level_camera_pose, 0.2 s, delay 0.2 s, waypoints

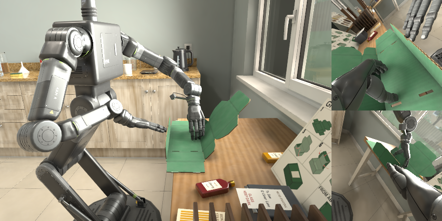R -111 434 966, 16 98 8, 89 -18 41, 30, tips 56 104 74, 27 144 97, 2 154 101, -18 145 97, -40 124 85. L 117 439 1037, 1 100 0, -2 0 100, 75, tips 19 -1 125, 21 -91 125, 5 -90 125, -12 -93 122, -28 -94 107. Base. Camera 1216, -1 29 96, 100 3 0
R472608492516598508589482541030t500500500i500500500m500500500r500500500l500500500 L529610509501600500498500600075t500500500i500500500m500500500r500500500l500500500 B500500500

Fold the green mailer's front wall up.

R460608473517598508589481542031i500498502m502499501r500501499l500501499 L529612510500600501498499600074t497497499i500501501m500500501r500501500l500501500 B500501500
